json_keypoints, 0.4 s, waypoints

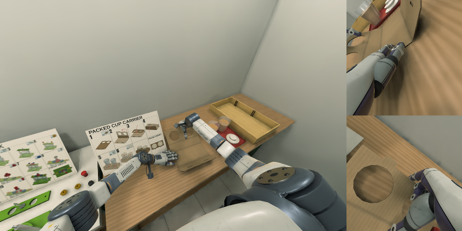R 611 -378 928, -7 0 -100, 99 -11 -7, 75, tips 15 -12 123, 15 111 121, 6 44 74, -10 40 66, -21 39 59. L 485 -162 830, 3 -15 -99, 3 99 -15, 31, tips 55 -104 75, 27 -144 96, 5 -156 99, -17 -145 97, -40 -123 85. Base. Camera 120 -35 1605, 67 -36 -65, -47 -88 0
{"right": {"points": [620.2, -378.1, 1047.9, 564.3, -372.7, 931.7, 658.3, -383.0, 924.7], "thumb": [14.7, -12.4, 122.6], "index": [15.2, 111.2, 121.4], "middle": [6.2, 43.5, 74.2], "ring": [-9.7, 40.4, 65.6], "little": [-21.4, 39.4, 59.5]}, "left": {"points": [481.6, -144.1, 949.0, 485.4, -137.1, 826.6, 484.1, -187.4, 834.2], "thumb": [55.4, -103.7, 74.5], "index": [27.3, -143.6, 95.6], "middle": [5.0, -155.7, 99.0], "ring": [-17.1, -145.2, 96.6], "little": [-40.0, -123.5, 84.8]}, "base": [0.0, 0.0, 0.000]}

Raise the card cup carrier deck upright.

{"right": {"points": [546.6, -372.9, 1100.3, 500.4, -368.7, 982.3, 581.8, -377.1, 978.6], "thumb": [14.8, -12.5, 122.6], "index": [15.0, 99.3, 125.8], "middle": [6.3, 43.6, 73.5], "ring": [-9.8, 40.4, 65.7], "little": [-21.0, 39.5, 59.6]}, "left": {"points": [480.7, -154.3, 922.9, 481.1, -136.6, 802.9, 480.2, -172.4, 802.9], "thumb": [55.9, -103.3, 75.4], "index": [25.2, -133.8, 106.6], "middle": [4.4, -124.5, 124.2], "ring": [-18.2, -142.4, 100.6], "little": [-40.0, -123.7, 84.8]}}
